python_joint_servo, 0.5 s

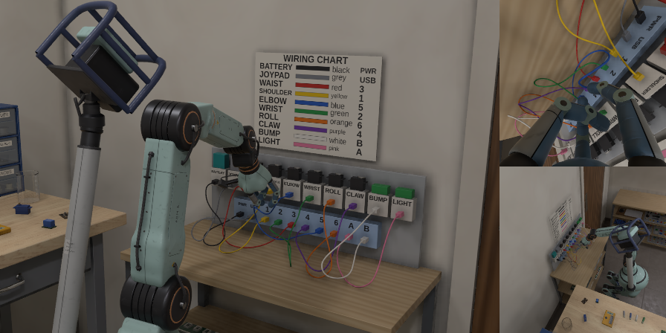R joints -8 -11 108 -10 37 14, 506 39 165, 55 -1 -84, 84 -1 55, 25, tips 0 28 102, 15 8 147, -14 8 147. Torso joints 48. Base. Camera -942 -800 652, 83 51 -22, 53 -85 1
arm.servo_j([-0.136, -0.199, 1.886, -0.181, 0.648, 0.247])
arm.gripper.move(0.025)
arm.move_thumb(0.000, 0.028, 0.102)
arm.move_index(0.015, 0.008, 0.147)
arm.move_middle(-0.014, 0.008, 0.147)
torso.move(0.048)
base.move(0.000, 0.000, 0.000)

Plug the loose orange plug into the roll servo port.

arm.servo_j([-0.448, -0.127, 1.860, -0.603, 0.657, 0.797])
arm.move_index(0.016, 0.009, 0.147)
arm.move_middle(-0.015, 0.008, 0.146)
